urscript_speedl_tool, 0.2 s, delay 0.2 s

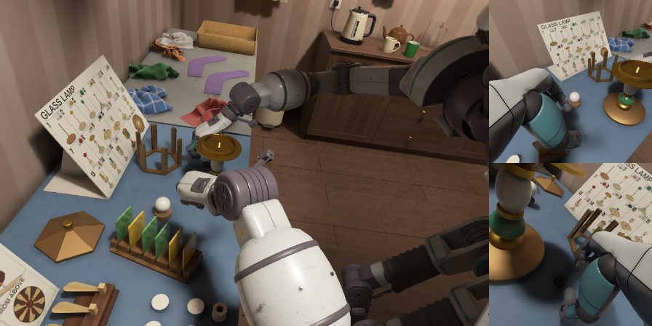R -41 711 919, -5 100 -2, -93 -5 -35, 20, tips 24 30 133, 25 87 135, 9 54 93. L -11 558 543, 16 90 40, 92 1 -39, 27, tips 22 -25 153, 22 -91 155, 9 -55 92. Base. Camera 1481, 8 61 79, 99 -14 0

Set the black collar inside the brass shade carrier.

speedl(in_tool([0.007, -0.005, 0.027, 0.00, 0.00, 0.00]), a=5) # right
rq_move(210) # right
set_thumb([0.000, 0.000, 0.000]) # right
set_index([0.000, 0.000, 0.000]) # right
set_middle([0.000, 0.000, 0.000]) # right
speedl(in_tool([0.000, 0.000, 0.000, 0.00, 0.00, 0.00]), a=5) # left
rq_move(196) # left
set_thumb([0.000, 0.000, 0.000]) # left
set_index([0.000, 0.000, 0.000]) # left
set_middle([0.000, 0.000, 0.000]) # left
set_base([0.000, 0.000, 0.00])
